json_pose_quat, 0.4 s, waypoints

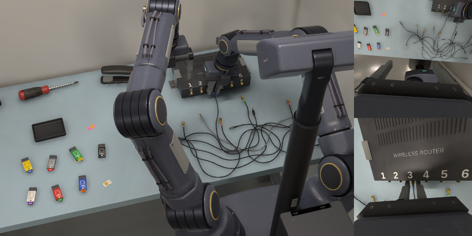R 603 -19 35, 11 21 -97, 1 -98 -21, 16. L 392 183 347, 0 0 -100, 0 -100 0, 110. Camera -687 410 1446, 64 -15 -75, -24 -97 -1
{"right": {"position": [0.603, -0.019, 0.035], "rotation": [0.105, -0.993, 0.002, -0.054], "gripper": 0.016}, "left": {"position": [0.392, 0.183, 0.347], "rotation": [0.001, 1.000, 0.000, -0.001], "gripper": 0.110}}

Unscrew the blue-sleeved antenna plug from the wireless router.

{"right": {"position": [0.604, -0.021, 0.034], "rotation": [0.245, -0.968, 0.010, -0.052], "gripper": 0.000}, "left": {"rotation": [0.000, 1.000, 0.000, 0.000]}}
